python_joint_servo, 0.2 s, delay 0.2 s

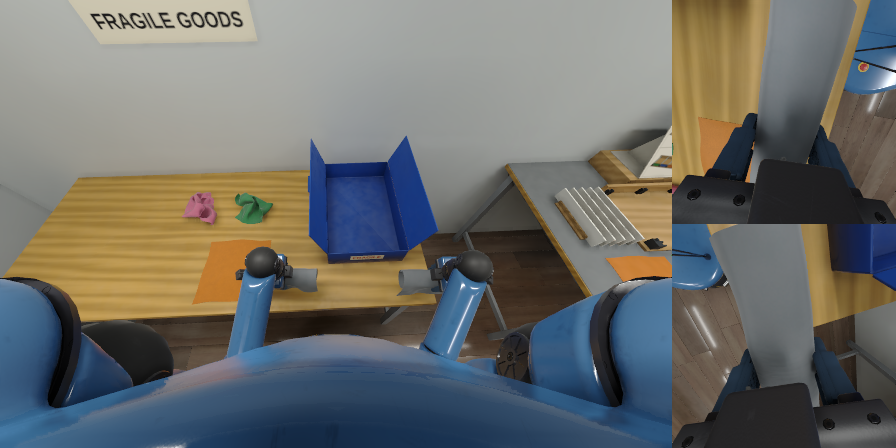R joints 27 -15 131 4 -107 -114, 336 -327 147, 18 -1 -98, 98 -2 18, 56. L joints -10 -17 133 -2 -106 -81, 345 174 148, 18 0 -98, -98 2 -18, 55. Torso joints 756. Base. Head 0 58. Camera 100 0 868, 53 0 -85, 0 -100 0
right.servo_j([0.470, -0.267, 2.293, 0.078, -1.860, -1.997])
right.gripper.move(0.056)
left.servo_j([-0.182, -0.304, 2.325, -0.029, -1.844, -1.417])
left.gripper.move(0.055)
torso.move(0.756)
base.move(0.000, 0.000, 0.000)
head.move(-0.001, 1.011)

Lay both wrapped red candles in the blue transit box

right.servo_j([0.470, -0.222, 2.379, 0.082, -1.989, -1.985])
right.gripper.move(0.045)
left.servo_j([-0.181, -0.259, 2.412, -0.030, -1.977, -1.422])
left.gripper.move(0.045)
torso.move(0.722)
